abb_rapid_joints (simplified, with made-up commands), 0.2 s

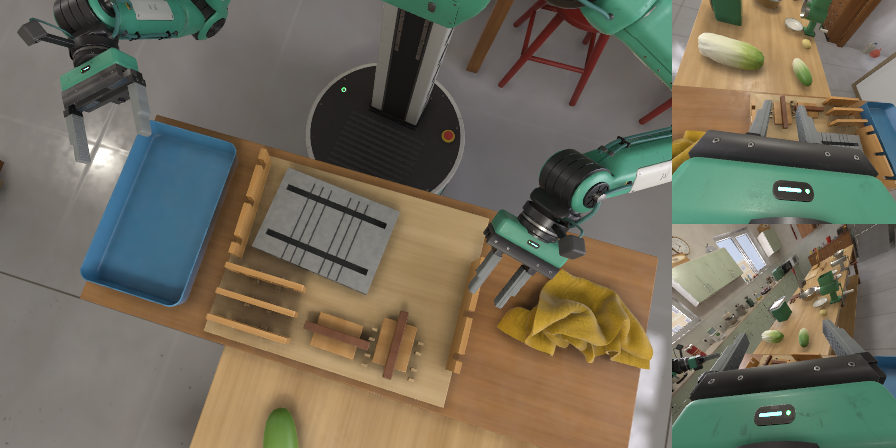R joints 20 24 8 124 -113 62 3, 605 -246 405, 76 65 -7, 58 -72 -38, 110. L joints 5 70 -7 136 37 -60 -125, 542 354 297, 83 -11 -54, -4 -99 14, 36. Torso joints 728. Camera 700 180 1051, -19 -11 -97, -45 90 -2
T_ROB_R: MoveAbsJ [20.0,24.3,8.4,123.6,-112.6,62.5,2.9], v10, fine, tool0;
T_ROB_R: g_MoveTo 110.0;
T_ROB_L: MoveAbsJ [5.3,69.5,-6.9,136.1,36.7,-59.6,-125.0], v10, fine, tool0;
T_ROB_L: g_MoveTo 36.4;
Set_torso [728.1];

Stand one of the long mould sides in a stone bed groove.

T_ROB_L: MoveAbsJ [6.8,66.5,-13.3,133.4,32.9,-65.8,-125.4], v300, fine, tool0;
